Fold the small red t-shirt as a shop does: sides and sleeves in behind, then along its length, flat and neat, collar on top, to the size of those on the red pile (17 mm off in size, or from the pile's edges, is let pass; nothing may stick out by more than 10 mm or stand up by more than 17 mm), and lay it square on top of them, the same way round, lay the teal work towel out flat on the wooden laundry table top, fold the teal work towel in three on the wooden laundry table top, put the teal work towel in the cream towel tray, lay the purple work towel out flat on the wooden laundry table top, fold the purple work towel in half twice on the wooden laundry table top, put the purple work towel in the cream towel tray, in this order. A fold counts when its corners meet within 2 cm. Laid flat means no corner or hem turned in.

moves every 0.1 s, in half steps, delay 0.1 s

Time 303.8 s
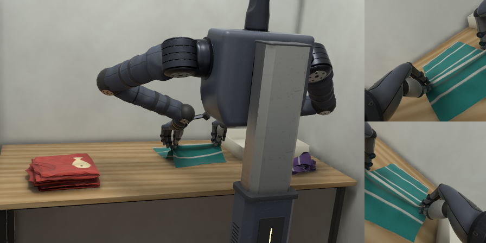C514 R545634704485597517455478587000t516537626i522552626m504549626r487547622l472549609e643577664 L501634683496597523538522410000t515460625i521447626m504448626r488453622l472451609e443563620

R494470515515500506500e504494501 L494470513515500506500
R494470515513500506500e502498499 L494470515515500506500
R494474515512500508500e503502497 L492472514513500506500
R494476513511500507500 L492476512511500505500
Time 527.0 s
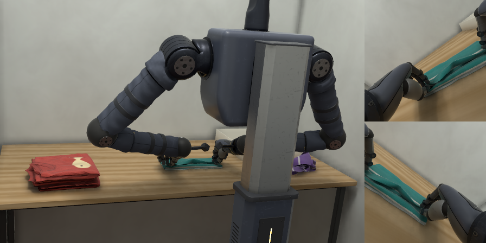C514 R545647678478589540467454582000t514537625i520551626m504551626r488547621l473549609e644602632 L499648660491589545528546415000t516458622i521443625m504445625r488448621l473446609e445595574

L496504499i500506498
hold
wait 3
R499500502 L499500502
R498500506 L499500504
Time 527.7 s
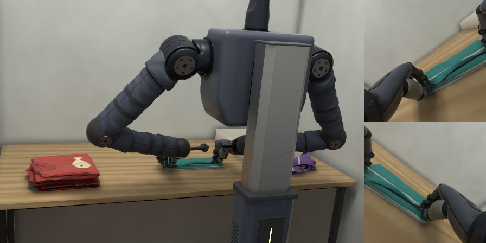C514 R545647678478589540467454582000t514537625i520551626m504551626r488547621l473549609e644602632 L498648660491589545528546415000t516458622i521444625m504445625r488448621l473446609e445595573

R498500508 L498500508
R497498510 L497500512
R497498512 L494500513
R495498511 L494498513
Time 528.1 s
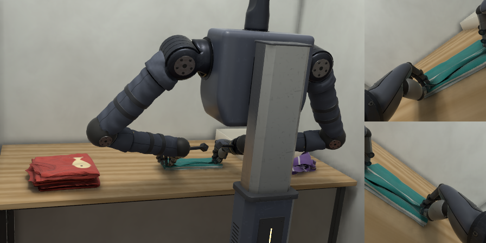C514 R545647679478589540467454582000t514537625i520551626m504551626r488547621l473549609e644602633 L498648661491589545528546415000t516458622i521444625m504445625r488448621l473446609e445595574

R495500511 L494498513
R497500512 L495500511
R497500512 L495500511
R497500510 L497500512
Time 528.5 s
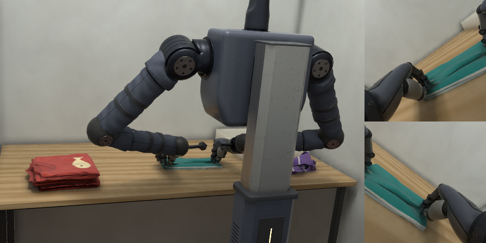C514 R544647682478589540467454582000t514537625i520551626m504551626r488547621l473549609e643602634 L497648664491589545528546415000t516458622i521444625m504445625r488448621l473446609e445595575

R498498508 L497500510
R498498506 L498498506
L499498504
hold
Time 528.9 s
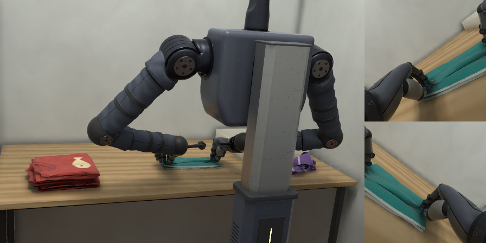C514 R544647684478589540466454582000t514537625i520551626m504551626r488547621l473549609e642602635 L496648666491589545528546415000t516458622i521444625m504445625r488448621l473446609e445595576

hold
hold
R499498502498500499500
R499498504 L499498502498500499500
R498496506494500498500 L498496506494500498500
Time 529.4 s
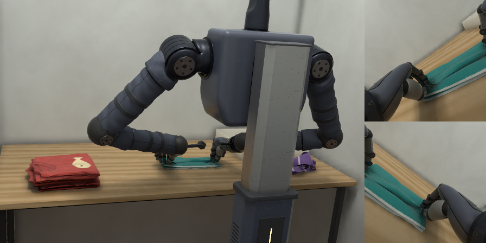C514 R544647684478589540466455583000t514537625i520551626m504551626r488547621l473549609e642602635 L496648666491589545528546415000t516458622i521444625m504445625r488448621l473446609e445595576

R498496508492500498500 L495494509492500498500
R497496510491500495500 L495496511490500497500
R497500512489500495500e492492523 L497496512491500495500
R495500511487500494500e491490525 L497498512489500495500
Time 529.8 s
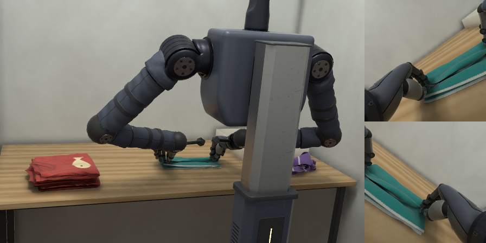C514 R543646685480591535466460585000t514537625i520551626m504551626r488547621l473549609e641601637 L495647668492591540528541413000t516458622i521444625m504445625r488448621l473446609e444594578

R497502510487500494500e492492521 L495500509486500496500
R495500509489500495500 L495500511486500496500
R497500510489500495500 L497500510486500496500
R497502510487500494500 L497500510488500497500
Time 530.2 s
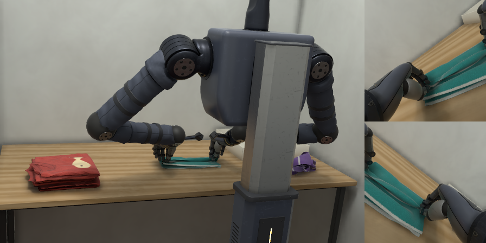C514 R542647687484595527464469588000t514537625i520551626m504551626r488547621l473549609e639599642 L495647670495595532529532410000t516458622i521444625m504445625r488448621l473446609e443592581

R495502509487500494500 L498502508488500497500
R496500507488500497500 L498502508487500494500
R498502508488500497500 L498500508487500494500
R498502508489500495500 L498502508486500496500e494488521
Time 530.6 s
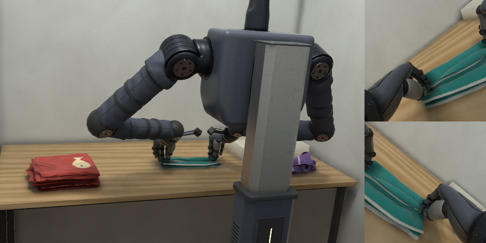C514 R542647689487598517463479591000t514537625i520551626m504551626r488547621l473549609e637598646 L494647672499598522530521407000t516458622i521444625m504445625r488448621l473446609e442590585

R498502506487500494500 L498502506486500496500
R498502506489500495500 L498502506488500497500
R498502506491500495500 L499502504490500497500
R499502504 L499502502492500498500
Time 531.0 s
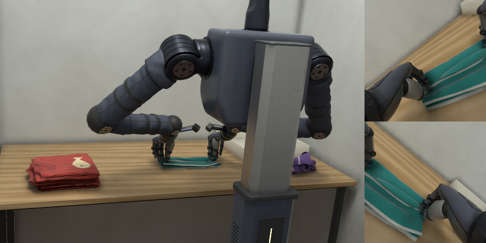C514 R542648690491599509463488592000t514537625i520551626m504551626r488547621l473549609e635597649 L494648673501599513531512406000t516458622i521444625m504445625r488448621l473446609e442589589

R499502502496500499500 L498502501t500493498
hold
Lm500502499
hold
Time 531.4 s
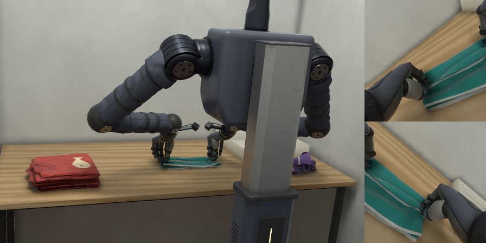C514 R541648690492599506463491592000t514537625i520551626m504551626r488547621l473549609e635597649 L494648673502599510531509405000t516458622i521444625m504445625r488448621l473446609e442588590

Lr500501500
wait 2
R500498500 L500498500
R501498498502500501500 L501498498502500501500
R501494498506500502500 L501494498506500502500
R501492496510500503500 L503492497510500503500
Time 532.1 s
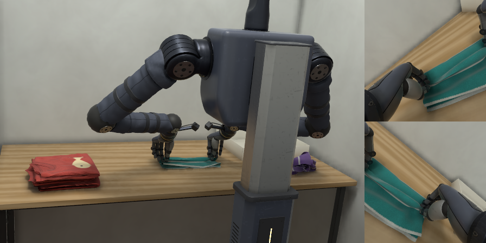C514 R541648690491599507463491592000t514537625i520551626m504551626r488547621l473549609e635597649 L494648673502599511531510405000t516458622i521443625m504445624r488449621l473446609e442589589

R502490494511500505500 L504490495512500503500
R504490493513500506500 L502488492514500504500
R504488493513500506500 L503488490515500504500
R502486492515500506500 L503486490515500504500
